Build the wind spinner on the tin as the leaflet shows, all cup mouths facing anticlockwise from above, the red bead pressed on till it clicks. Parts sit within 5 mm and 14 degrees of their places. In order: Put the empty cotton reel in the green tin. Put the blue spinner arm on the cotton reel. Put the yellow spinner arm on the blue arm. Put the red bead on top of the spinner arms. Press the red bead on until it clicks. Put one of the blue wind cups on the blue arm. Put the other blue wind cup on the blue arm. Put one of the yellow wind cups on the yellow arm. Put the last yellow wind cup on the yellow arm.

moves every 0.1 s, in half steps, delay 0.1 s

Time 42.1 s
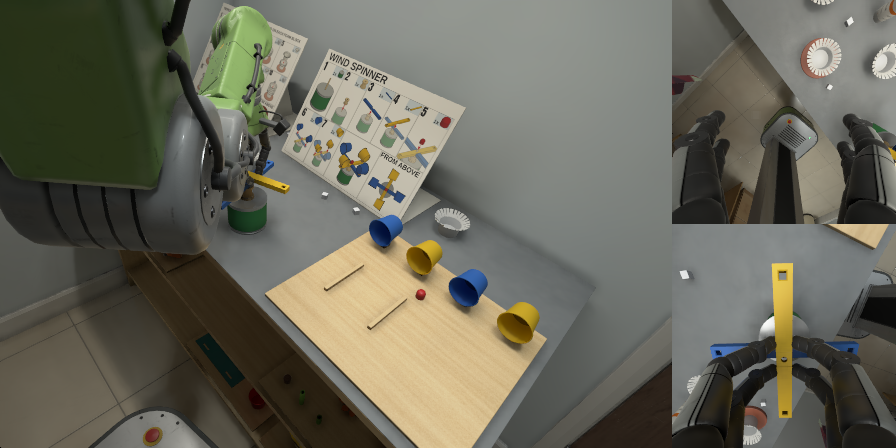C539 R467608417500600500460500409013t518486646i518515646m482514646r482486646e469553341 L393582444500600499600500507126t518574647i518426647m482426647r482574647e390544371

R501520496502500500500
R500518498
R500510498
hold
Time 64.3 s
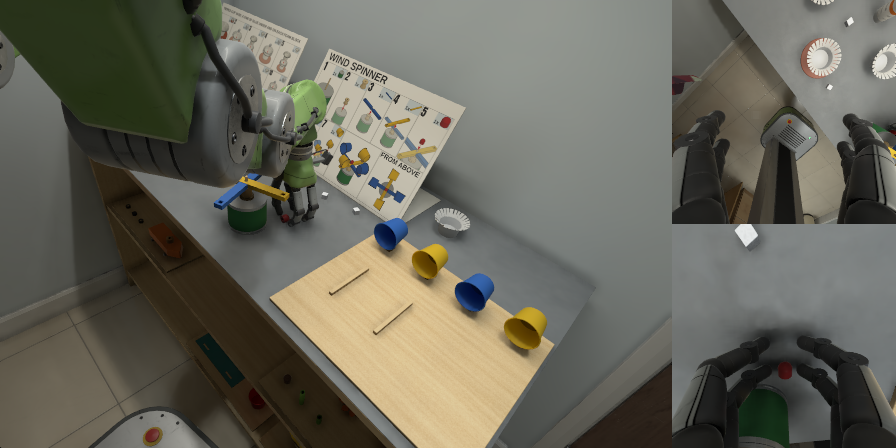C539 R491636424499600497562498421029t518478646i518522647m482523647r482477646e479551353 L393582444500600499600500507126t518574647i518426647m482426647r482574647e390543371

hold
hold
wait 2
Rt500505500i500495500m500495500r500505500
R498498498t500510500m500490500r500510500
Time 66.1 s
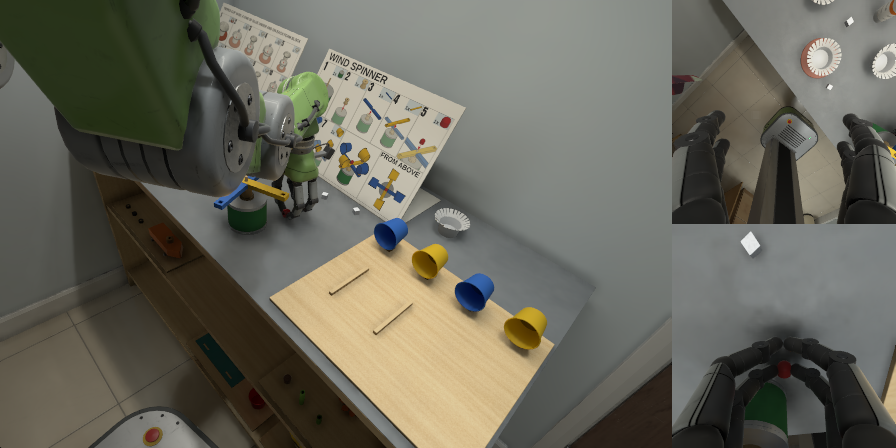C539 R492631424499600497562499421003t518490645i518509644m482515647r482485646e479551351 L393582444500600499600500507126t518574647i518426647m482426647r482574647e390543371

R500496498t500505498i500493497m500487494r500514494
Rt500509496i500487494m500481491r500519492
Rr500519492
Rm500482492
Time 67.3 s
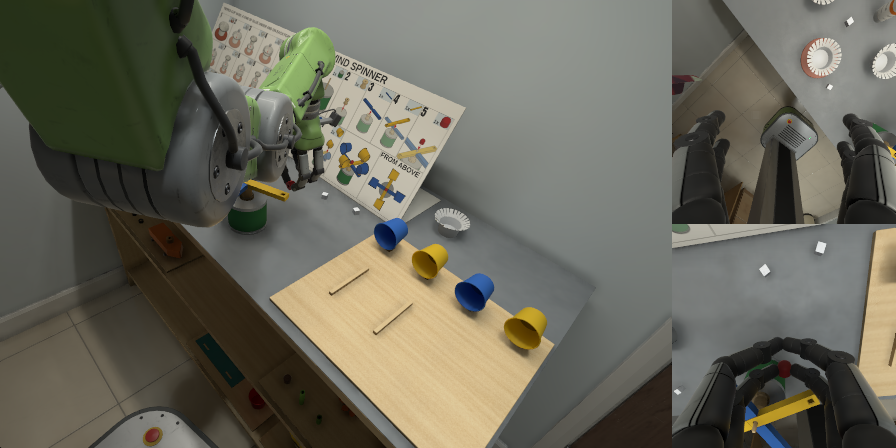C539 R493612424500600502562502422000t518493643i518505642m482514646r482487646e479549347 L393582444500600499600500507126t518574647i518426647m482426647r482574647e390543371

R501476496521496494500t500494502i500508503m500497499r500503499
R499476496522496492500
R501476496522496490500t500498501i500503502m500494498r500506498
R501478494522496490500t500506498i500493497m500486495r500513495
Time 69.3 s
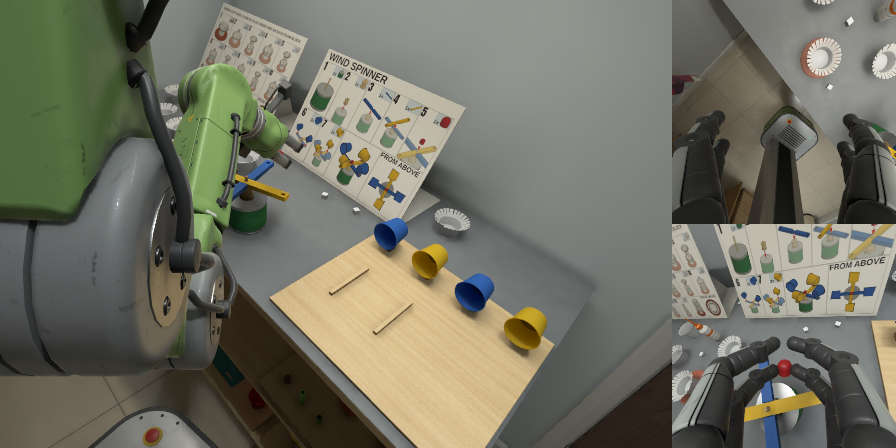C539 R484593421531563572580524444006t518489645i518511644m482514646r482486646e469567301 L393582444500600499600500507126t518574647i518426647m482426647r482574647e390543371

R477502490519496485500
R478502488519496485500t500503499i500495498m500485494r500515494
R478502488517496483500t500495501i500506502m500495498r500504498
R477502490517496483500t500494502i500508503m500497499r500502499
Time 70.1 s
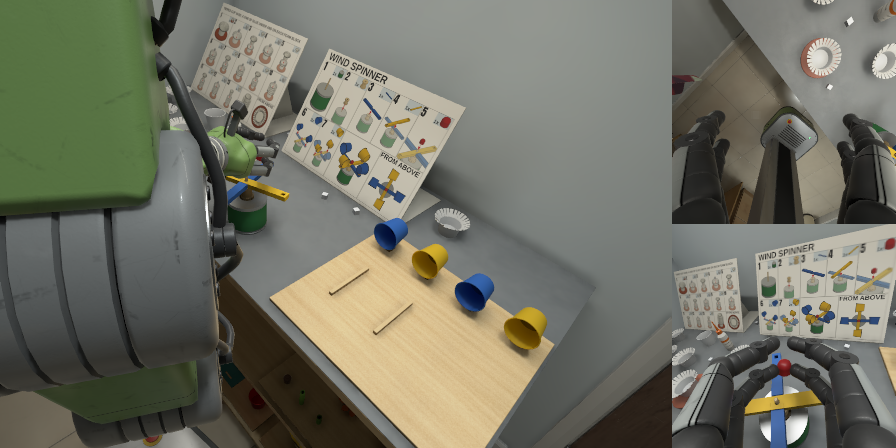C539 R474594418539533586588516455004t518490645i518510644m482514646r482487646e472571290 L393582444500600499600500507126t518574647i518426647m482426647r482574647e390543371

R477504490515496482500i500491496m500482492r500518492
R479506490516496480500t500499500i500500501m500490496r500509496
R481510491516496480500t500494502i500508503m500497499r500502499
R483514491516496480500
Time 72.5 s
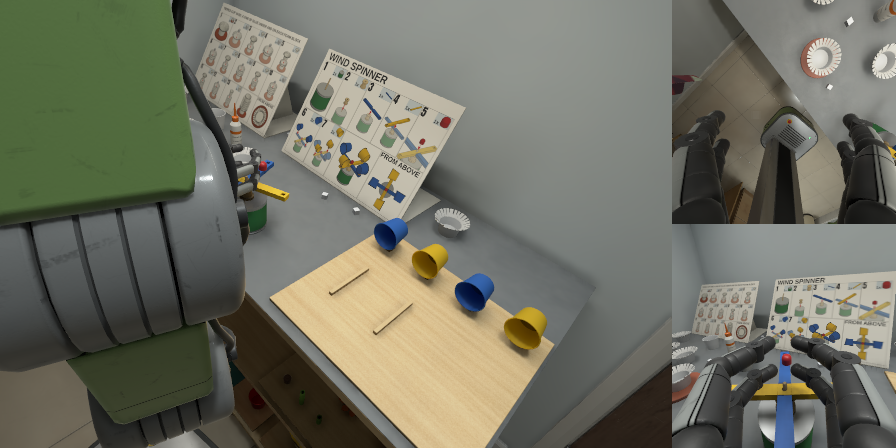C539 R467599416540508591591502459021t518481647i518518647m482517647r482482646e473574291 L393582444500600499600500507126t518574647i518426647m482426647r482574647e390543371

R501490508484518524500
R500488510481518527500i500502500
R500488510483518527500
R501488508483520527500
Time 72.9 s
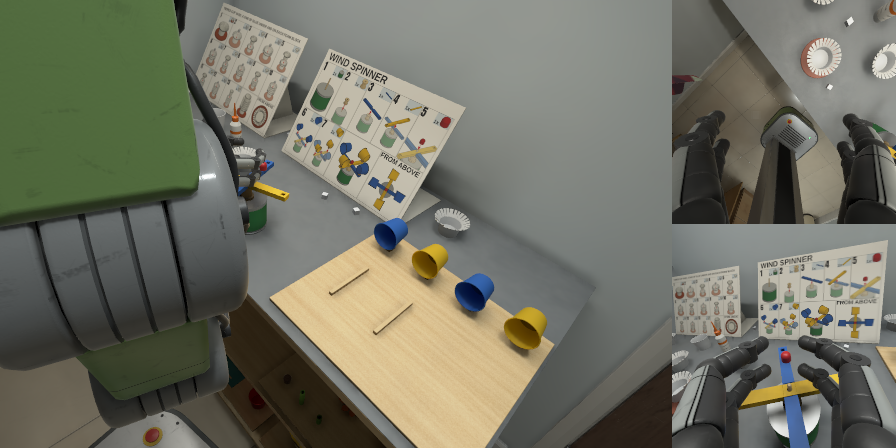C539 R467598418548526583584513447032t518476646i518524646m482524646r482476647e470573296 L393582444500600499600500507126t518574647i518426647m482426647r482574647e390543371

R501490508481520527500
R501492508481520527500
R502492511481520527500
R502492511481518527500
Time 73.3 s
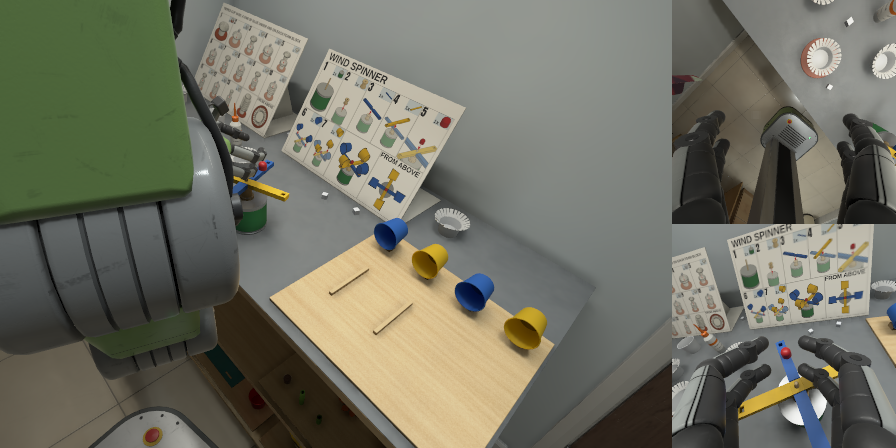C539 R467597420552547571572521433032t518476646i518524646m482524646r482476647e467571304 L393582444500600499600500507126t518574647i518426647m482426647r482574647e390543371

R502492511483518527500
R503494509483520527500
R503494509481520527500
R505496509481520527500
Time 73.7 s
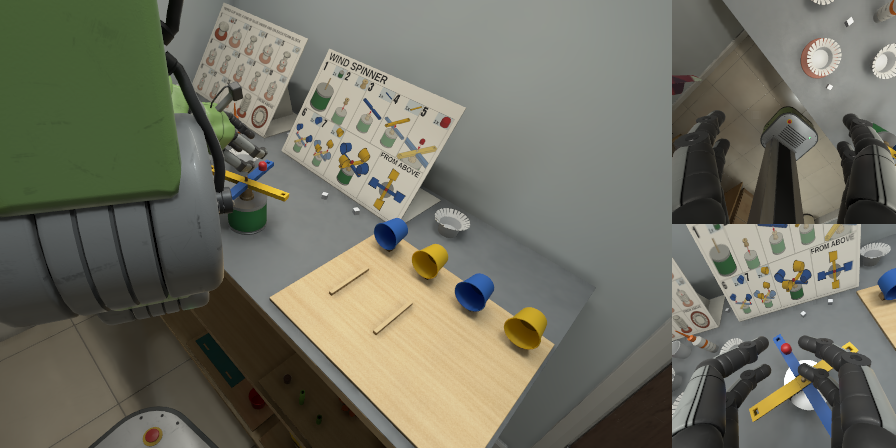C539 R468597422550566556556524421032t518476646i518524646m482524646r482476647e463568314 L393582444500600499600500507126t518574647i518426647m482426647r482574647e390543371

R505496509483520527500
R505498509483518527500
R502498511481518527500
R503500509481518525500
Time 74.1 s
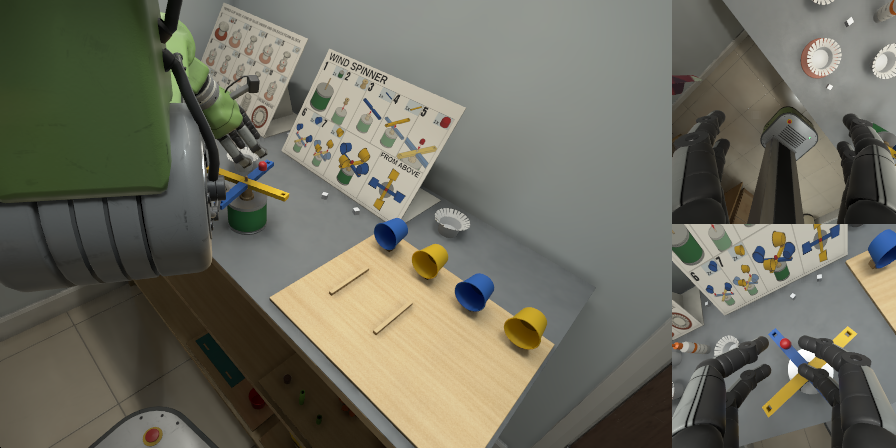C539 R468597424541582539540523411032t518476646i518524646m482524646r482476647e462563325 L393582444500600499600500507126t518574647i518426647m482426647r482574647e390543371

R505500509483520525500
R506502509483520527500
R505502509483518527500
R505504509483518527500
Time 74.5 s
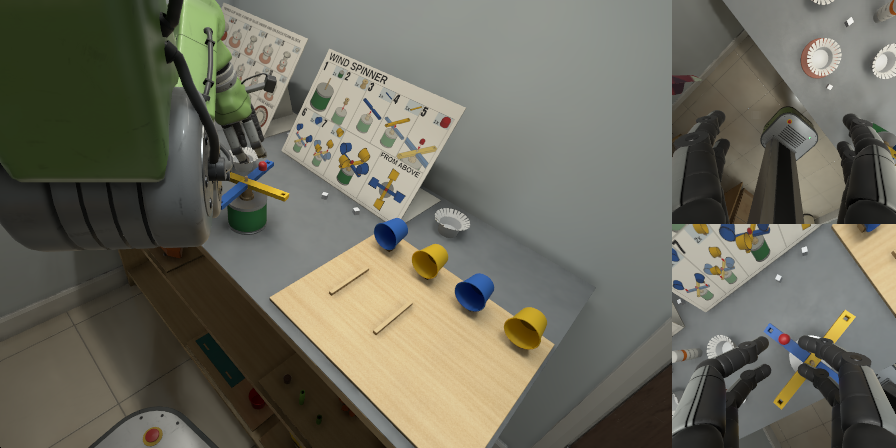C539 R469598427528593522522517404032t518476646i518524646m482524646r482476647e463558337 L393582444500600499600500507126t518574647i518426647m482426647r482574647e390543371

R505504509483520527500
R506504509483520527500
R506504509483518525500
R505504507486514522500
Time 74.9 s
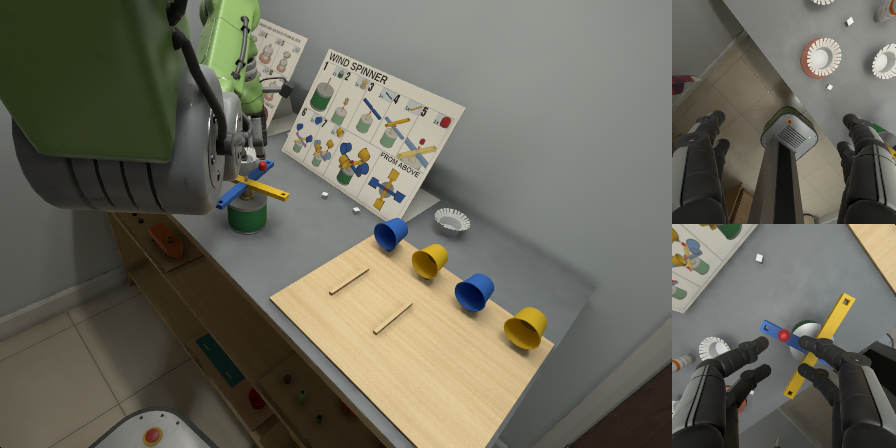C539 R469599429510599507505506400032t518476646i518524646m482524646r482476647e466552347 L393582444500600499600500507126t518574647i518426647m482426647r482574647e390543371

R503502505491510517500
hold
R501500496500502502500
hold
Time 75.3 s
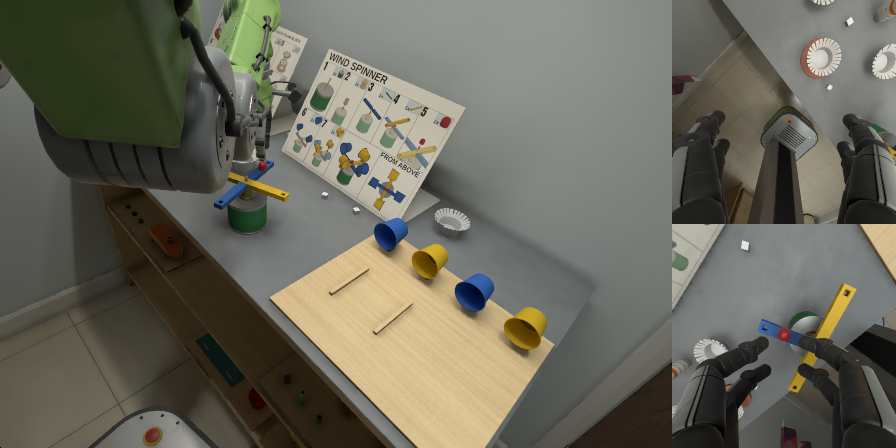C539 R469600430501600500498500400032t518476646i518524646m482524646r482476647e469548353 L393582444500600499600500507126t518574647i518426647m482426647r482574647e390543371

hold
hold
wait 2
R500518498
R498538498
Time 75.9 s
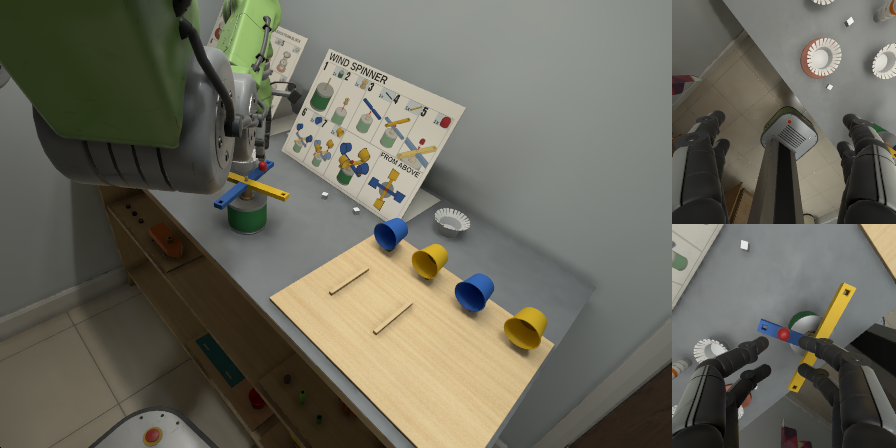C539 R469600430500600500498500400032t518476646i518524646m482524646r482476647e469548353 L393582444500600499600500507126t518574647i518426647m482426647r482574647e390543371

R498540498500498502500
R498528498
R500514498
R501504496
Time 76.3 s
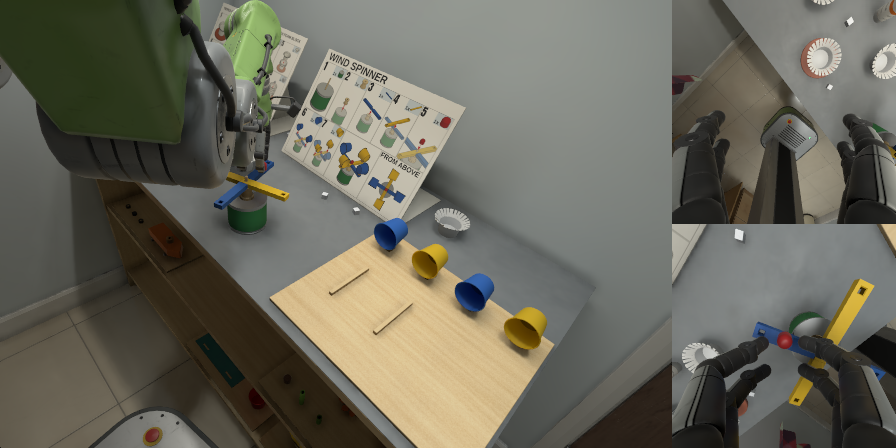C539 R469608430500600500499500400032t518476646i518524646m482524646r482476647e469550353 L393582444500600499600500507126t518574647i518426647m482426647r482574647e390543371

hold
hold
hold
hold
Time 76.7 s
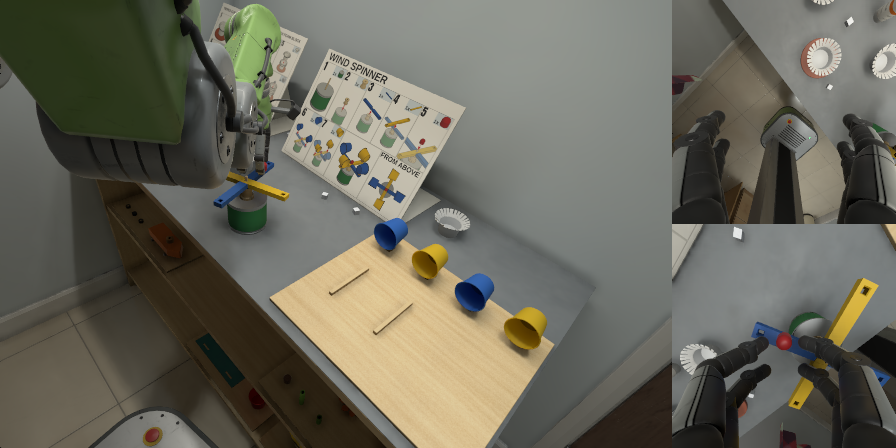C539 R469609430500600500499500400032t518476646i518524646m482524646r482476647e469550353 L393582444500600499600500507126t518574647i518426647m482426647r482574647e390543371

hold
Rt500505500i500495500m500495500r500506500
Rt500511500i500490500m500489500r500511500
Rt500501500i500498500m500497500r500503500
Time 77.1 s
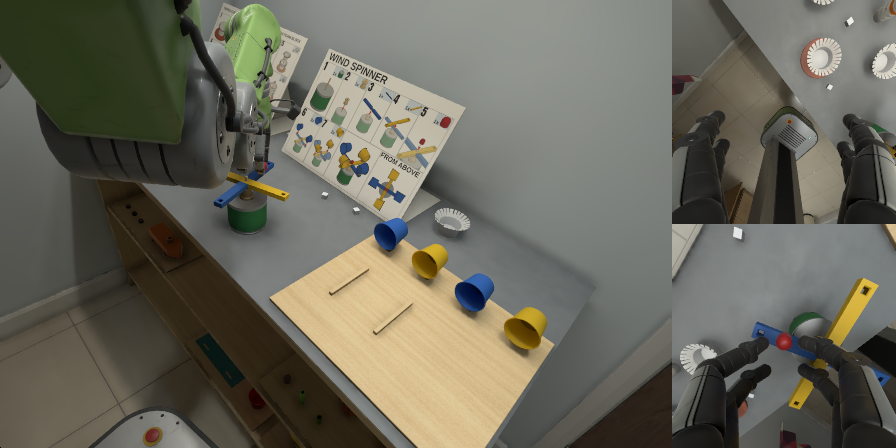C539 R469609430500600500499500400030t518477646i518523646m482523646r482477647e469550353 L393582444500600499600500507126t518574647i518426647m482426647r482574647e390543371

Rt500505499i500492498m500492498r500508498
Rt500504500i500497500m500496500r500504500
Rt500504500
Rt500499500m500501500r500501500
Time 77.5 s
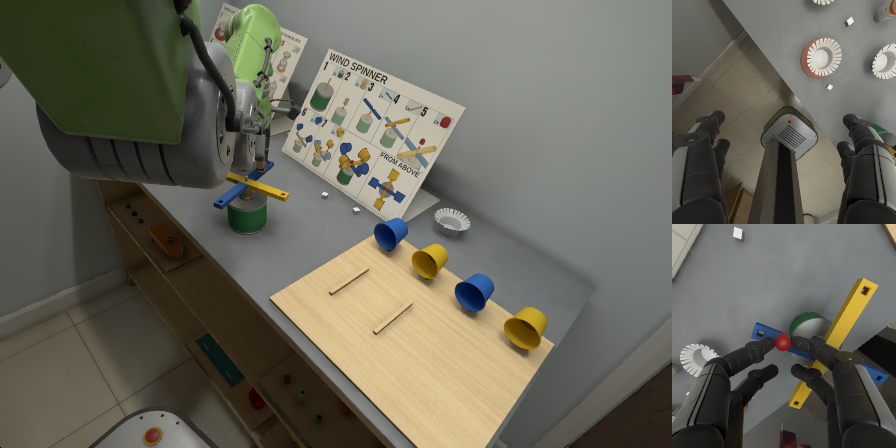C539 R469609430500600500499500400016t518484646i518516646m482514646r482486646e469550353 L393582444500600499600500507126t518574647i518426647m482426647r482574647e390543371

Rt500502498i500493497m500496497r500505497
Rt500507497i500488495m500491496r500510495
Rt500508497m500490496r500510496
R501492496t500509497i500489496
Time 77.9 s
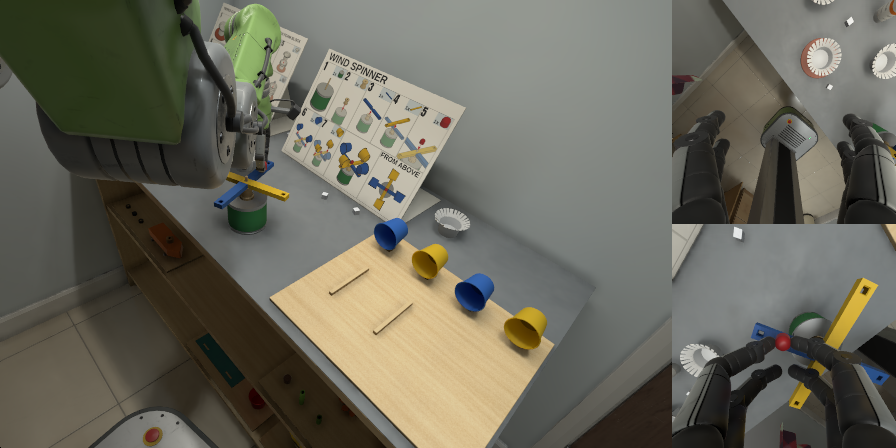C539 R469609430500600500499500400014t518484646i518514645m482510644r482492644e469550353 L393582444500600499600500507126t518574647i518426647m482426647r482574647e390543371

R501480496m500495498
R501478496500510500500i500488496
R501484496500524500500r500504498
R499488496500532500500
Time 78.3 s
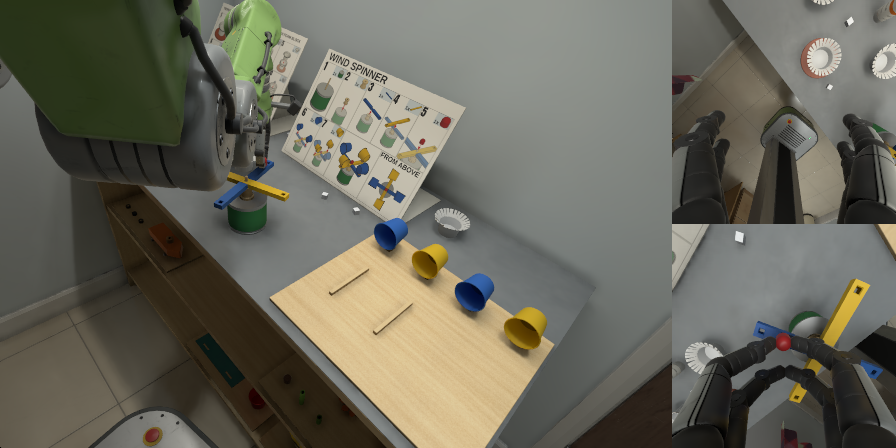C539 R469606430500600500496500400013t518486646i518514646m482507643r482494643e469550353 L393582444500600499600500507126t518574647i518426647m482426647r482574647e390543371

R497488493500534500500
R497490491500534500500
R498492489500534500500
R498492489498534500500
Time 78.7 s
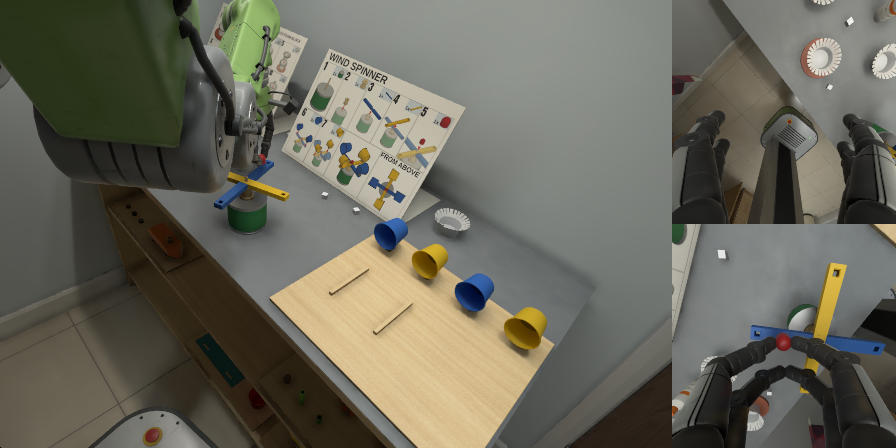C539 R469604429500600500471500404013t518486646i518514646m482507643r482495643e469550352 L393582444500600499600500507126t518574647i518426647m482426647r482574647e390543371

R498494489498534500500
R496494489500534498500
R496496487500534500500
R496496487500534500500
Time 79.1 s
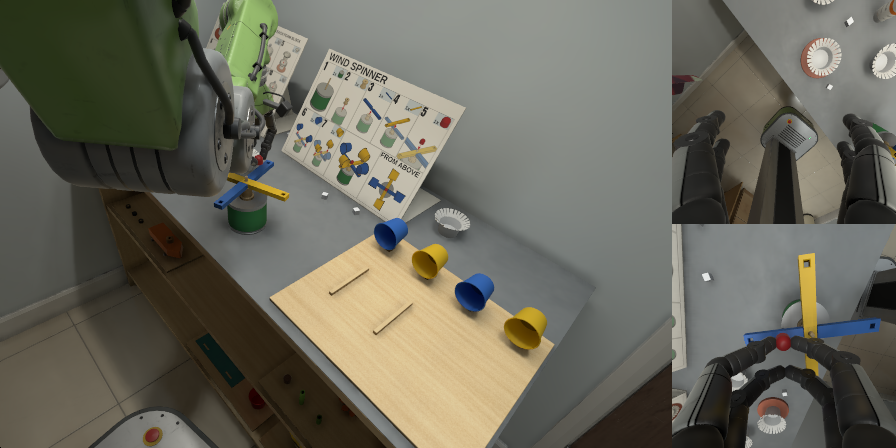C539 R468602427500600500447500415013t518486646i518514646m482507643r482495643e469551351 L393582444500600499600500507126t518574647i518426647m482426647r482574647e390543371

R496496487500534500500
R496496489500534500500
R496498489500534500500
R496500487500534500500
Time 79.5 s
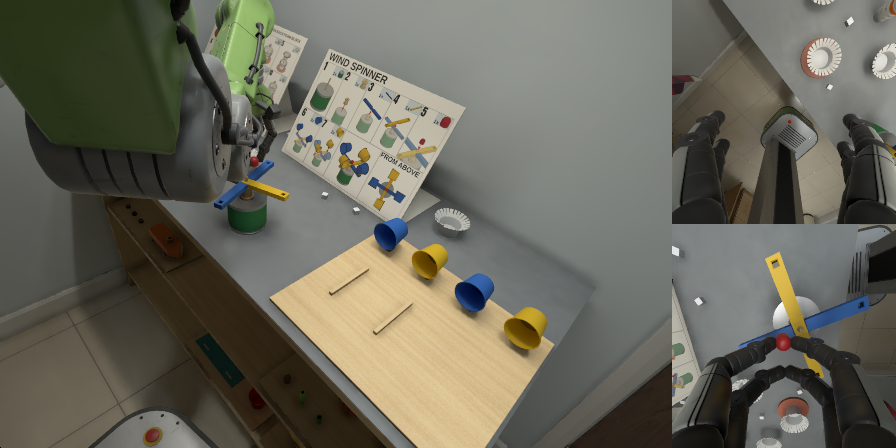C539 R467602425500600500427500432013t518486646i518514646m482507643r482495643e468553349 L393582444500600499600500507126t518574647i518426647m482426647r482574647e390543371

R496498487500534500500
R496498487500534500500
R496498487500534500500
R498498489500526500500
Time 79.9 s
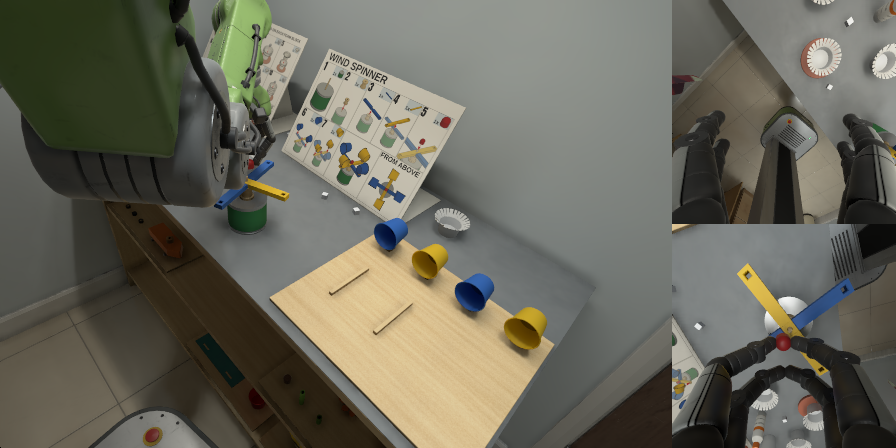C539 R466602423500600500412500453013t518486646i518514646m482507643r482495643e468554347 L393582444500600499600500507126t518574647i518426647m482426647r482574647e390543371

R499498494500512500500
hold
R500500498500500500500
hold
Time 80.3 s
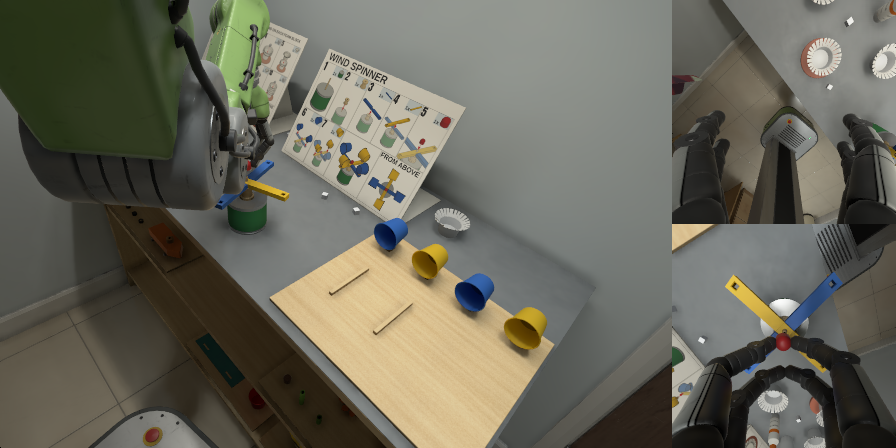C539 R466602422500600500407500464013t518486646i518514646m482507643r482495643e468555346 L393582444500600499600500507126t518574647i518426647m482426647r482574647e390543371

hold
hold
hold
R501506496493500507500
R501516494488500512500
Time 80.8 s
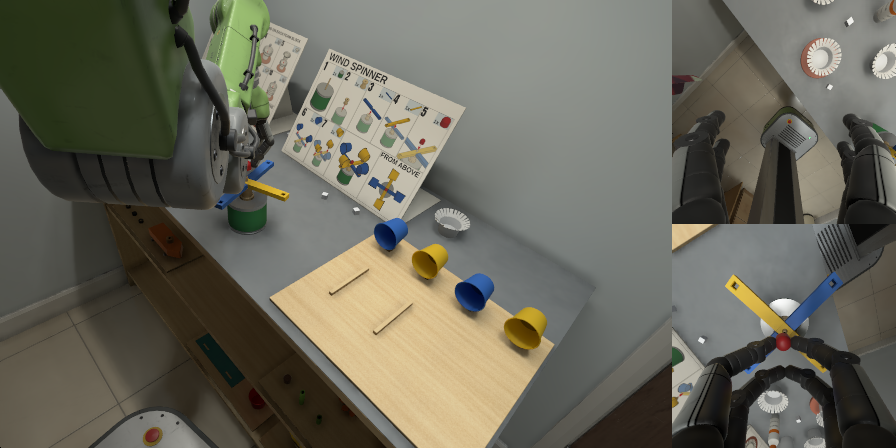C539 R465602422500600499407499464013t518486646i518514646m482507643r482495643e468555347 L393582444500600499600500507126t518574647i518426647m482426647r482574647e390543371

R501516496492500509500
R501512496497500504500
R501510496t500507498i500487495
R501510496
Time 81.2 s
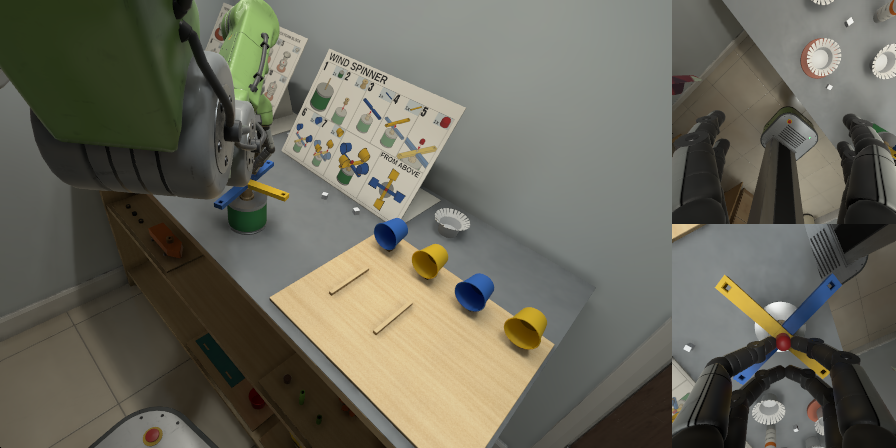C539 R465606422494600493407492464013t518485646i518514646m482507643r482495643e469554349 L393582444500600499600500507126t518574647i518426647m482426647r482574647e390543371

R500510498
R500510498
hold
hold
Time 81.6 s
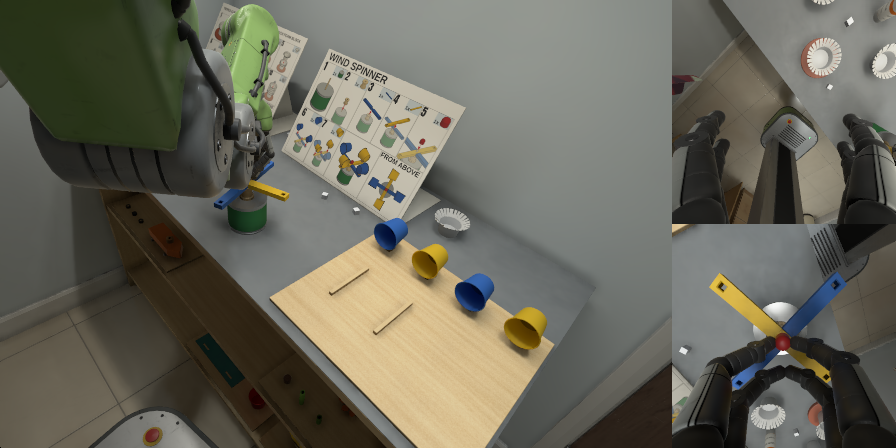C539 R465608422494600494407492464013t518485646i518514646m482507643r482495643e469555349 L393582444500600499600500507126t518574647i518426647m482426647r482574647e390543371

hold
Rt500506498i500491496m500496499r500503499
Rt500502500i500497499m500499500r500501500
Rt500499500i500501500m500501500r500499500
Rt500499500i500501500r500499500
R501500496t500498500i500502500m500502500r500498500
Rt500498500i500502500m500503500r500497500
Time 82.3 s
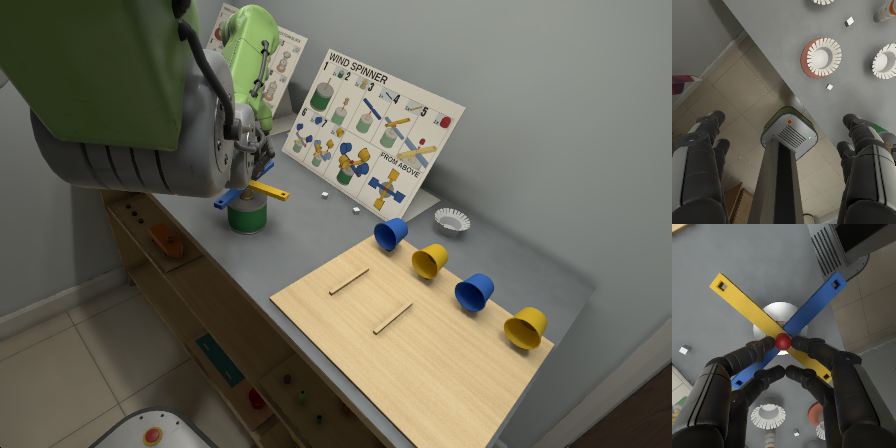C539 R465608422494600494407492464017t519483647i518516646m482509643r482493643e469555349 L393582444500600499600500507126t518574647i518426647m482426647r482574647e390543371

Rt500497500i500503500m500503500r500497500
Rm500506501r500493501
Ri500502500m500507502r500492502
Rm500507502r500492502
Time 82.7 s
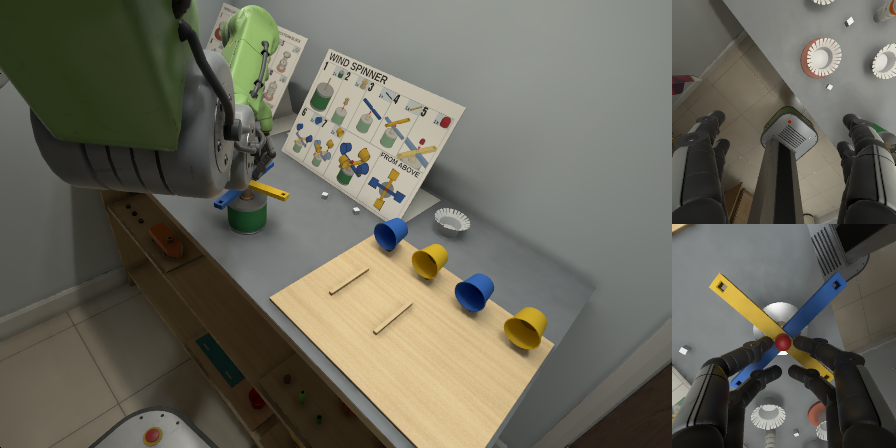C539 R465608422494600494407492464022t519480647i518519646m482513644r482488644e469555349 L393582444500600499600500507126t518574647i518426647m482426647r482574647e390543371

R500496498m500505502r500494502
R500488498505500497500
R501480496507500493500r500498501
R501480494508500491500
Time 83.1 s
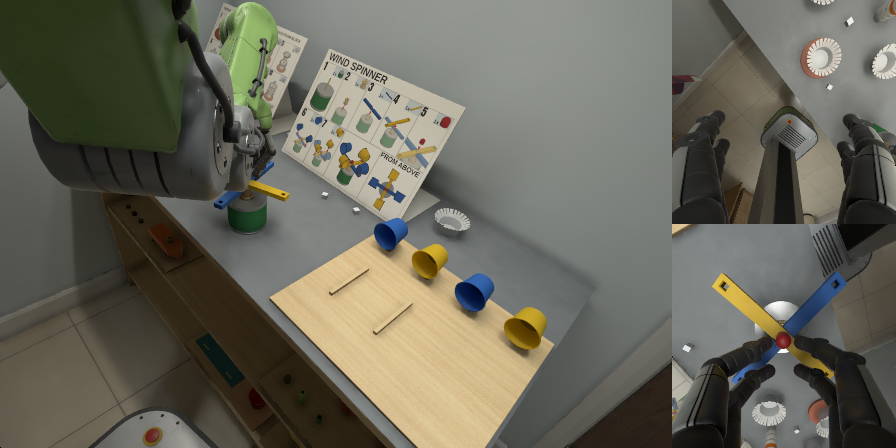C539 R465607422496600496407495464023t519480647i518519646m482519646r482481646e469555348 L393582444500600499600500507126t518574647i518426647m482426647r482574647e390543371

R501480496507500493500i500501500
R499488496505500497500m500501500
hold
hold
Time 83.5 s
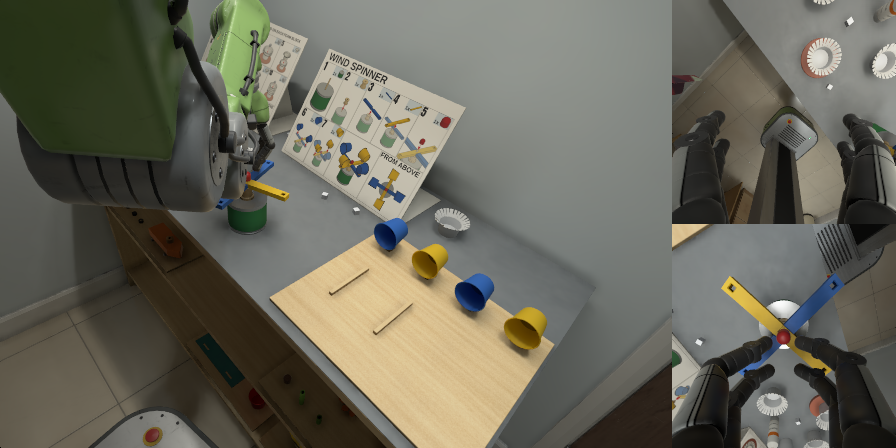C539 R465603421500600500407500464024t519480647i518520646m482520646r482481646e468556346 L393582444500600499600500507126t518574647i518426647m482426647r482574647e390543371

hold
Rt500505500i500496500m500496500r500505500
hold
Rt500505500i500496500m500496500r500505500
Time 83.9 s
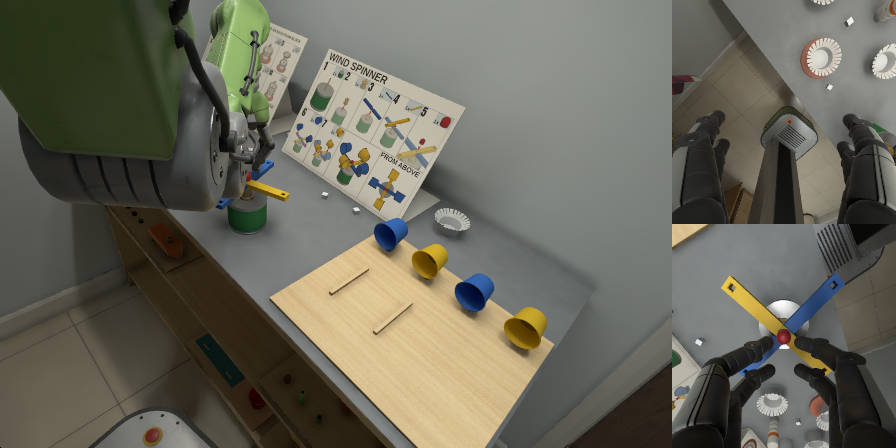C539 R465604422500600500407500464020t519483647i518518646m482518646r482483647e468556346 L393582444500600499600500507126t518574647i518426647m482426647r482574647e390543371

Rt500505500i500496500m500495500r500505500
Rt500505500i500496500r500505500
Rt500505500i500496500m500495500r500505500
Rt500505500i500496500m500495500r500505500
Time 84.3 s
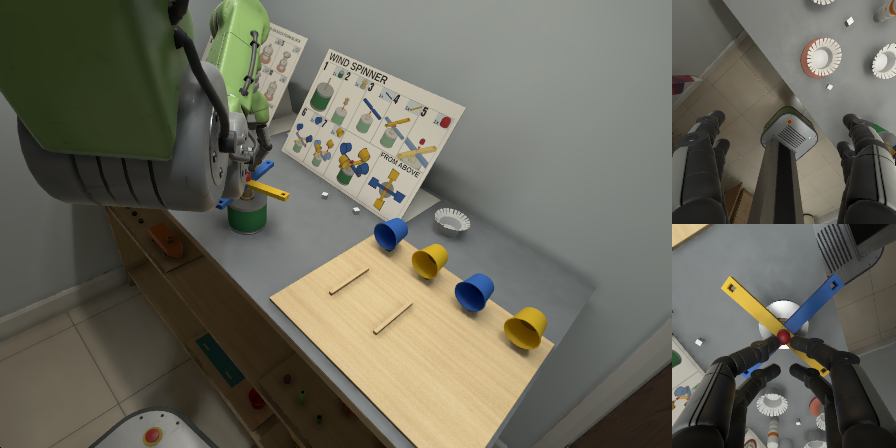C539 R465604421500600500407500464009t519489647i518514646m482513646r482489647e468556346 L393582444500600499600500507126t518574647i518426647m482426647r482574647e390543371

Rt500505500i500496500m500495500r500505500
Rt500505500i500496500m500495500r500505500
Rt500503500i500496500m500495500
R500500498i500495500m500496500
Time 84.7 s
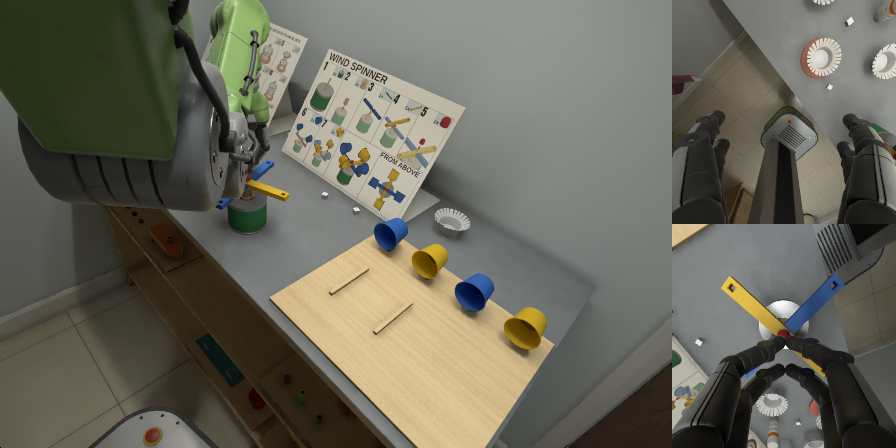C539 R465604421500600500407500464000t519495647i518510647m482508647r482494647e468556346 L393582444500600499600500507126t518574647i518426647m482426647r482574647e390543371

R502506498i500495500
R502510498t500505498i500494498m500493497r500508497
R502516498t500509496i500490495m500489494r500512494
R501522496t500508497i500490495m500490495r500511495
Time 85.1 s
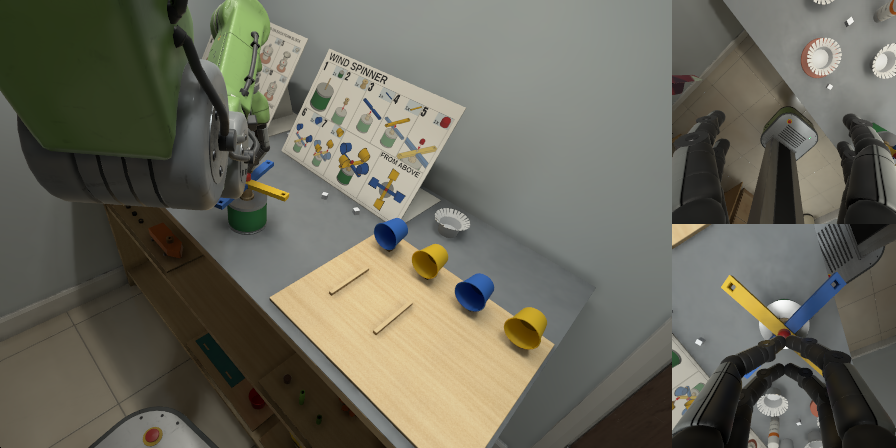C539 R466604422500600500407500464000t519496647i518509648m482506647r482494647e468556346 L393581443500600499600500507126t518574647i518426647m482426647r482574647e390543371

R501528496
R499530496
R499530494
hold
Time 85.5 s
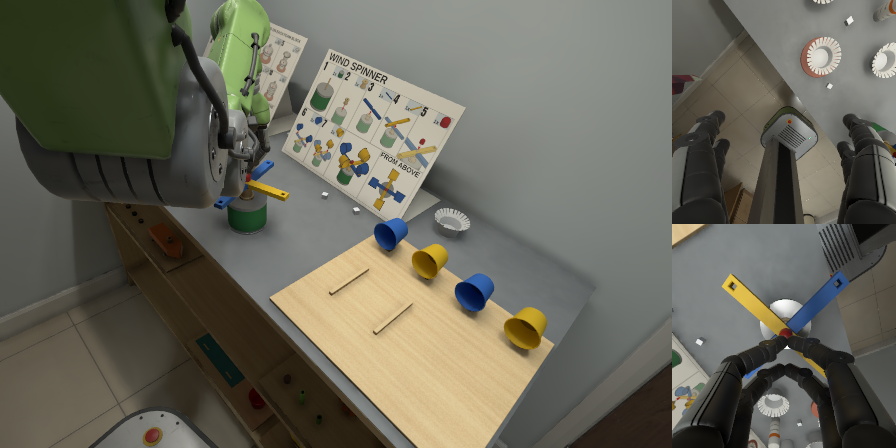C539 R466605422501600500407501464000t519497646i518511647m482506647r482495647e468556347 L393581443500600500600500507126t518574647i518426647m482426647r482574647e390543371

hold
R499524494
R499516494
R499506494
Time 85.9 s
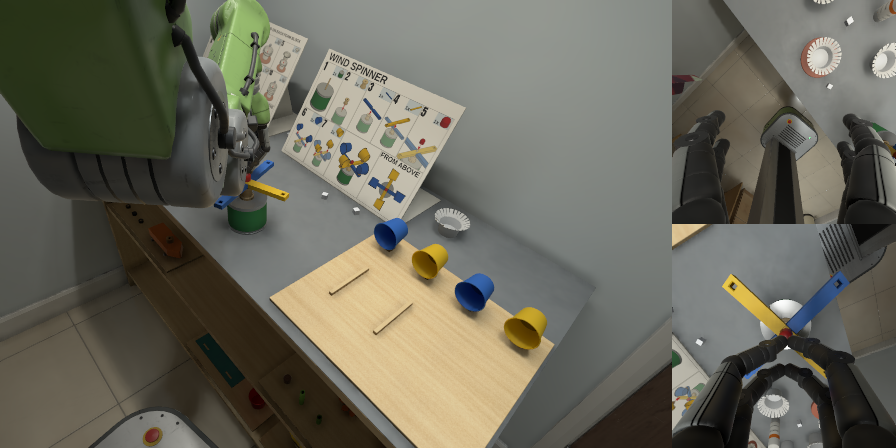C539 R466605422501600500407501464000t519497646i518511647m482506647r482495647e468556347 L393581443500600500600500507126t518574647i518426647m482426647r482574647e390544371

R499496494
R499492494
R499492496
Rt500503498i500492497m500492497r500509497
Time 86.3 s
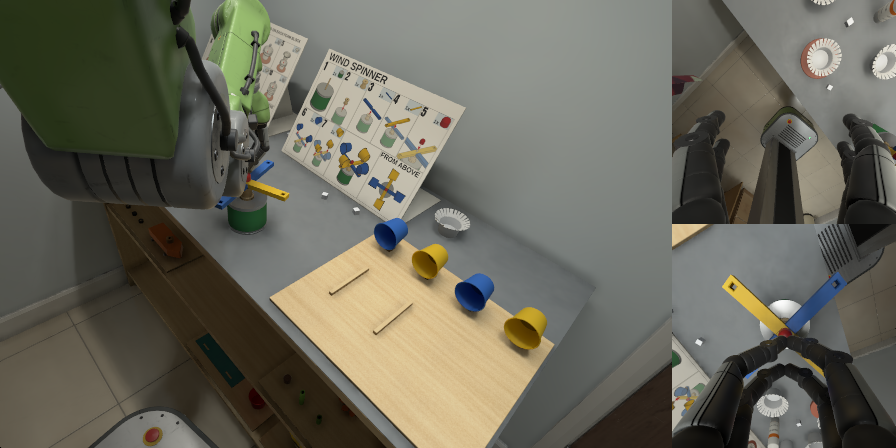C539 R466604422500600500407500464000t519498647i518509647m482506647r482495647e468556346 L393582444500600499600500507126t518574647i518426647m482426647r482574647e390543371

Rt500504497i500491496m500491496r500509496
Rt500505497i500490496m500490496r500511495
Ri500489495m500489495r500512494
Rt500500499i500494497m500495497r500505497
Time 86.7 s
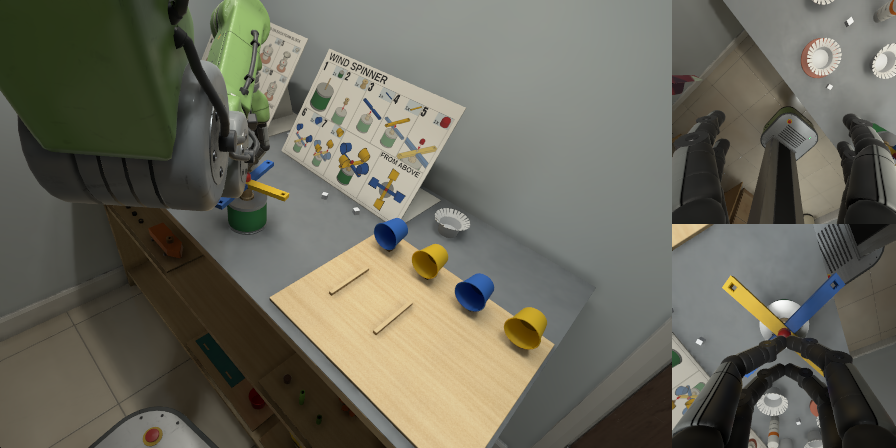C539 R466603422500600500407500464000t519497646i518509647m482506647r482495647e468556346 L393581444500600499600500507126t518574647i518426647m482426647r482574647e390543371

Rt500490500i500505499m500506499r500493499
Rt500483500i500512500m500514500r500485500
Rt500485501i500513501m500514501r500485501
Rr500489501
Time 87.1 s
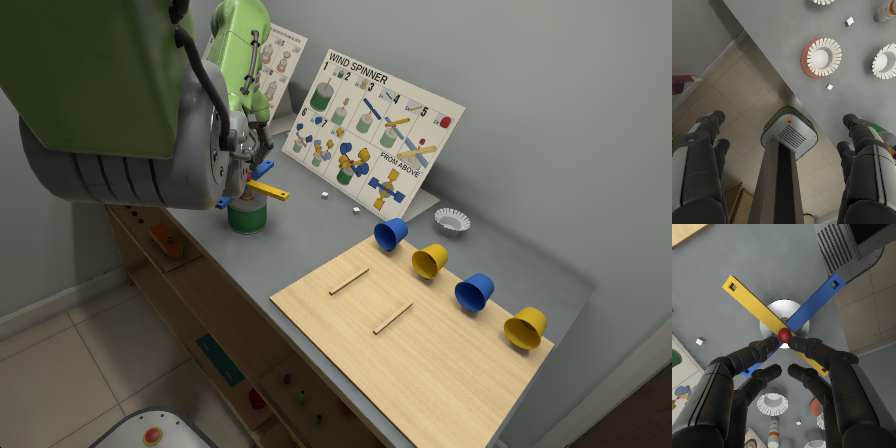C539 R466604422500600500407500464015t519484646i518515646m482515646r482486646e468556346 L393582444500600499600500507126t518574647i518426647m482426647r482574647e390543371

Rm500504500r500495500
hold
R501500496
R501508496
R501516496
